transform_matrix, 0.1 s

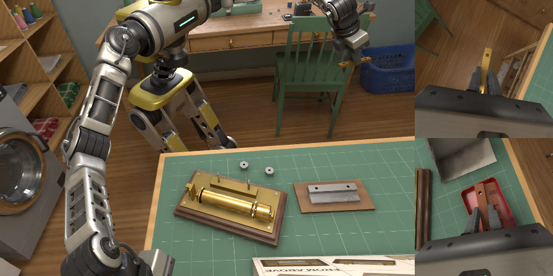R 504 -583 876, 44 21 -88, 43 -90 0, 20. L 574 273 959, 32 36 -87, 74 -67 0, 15. Base. Camera 648 -627 1413, -46 55 -70, 82 56 -10
right matrix: 0.792 0.427 0.437 0.504 0.374 -0.904 0.206 -0.583 0.483 0.000 -0.876 0.876; gripper: 0.020
left matrix: 0.585 0.744 0.323 0.574 0.650 -0.668 0.361 0.273 0.485 -0.001 -0.875 0.959; gripper: 0.015
base: 0.000 0.000 0.000

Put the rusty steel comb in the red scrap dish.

right matrix: 0.791 0.426 0.439 0.505 0.375 -0.905 0.202 -0.584 0.483 0.005 -0.876 0.872; gripper: 0.009
left matrix: 0.584 0.744 0.324 0.574 0.650 -0.668 0.361 0.273 0.485 -0.001 -0.874 0.960; gripper: 0.007
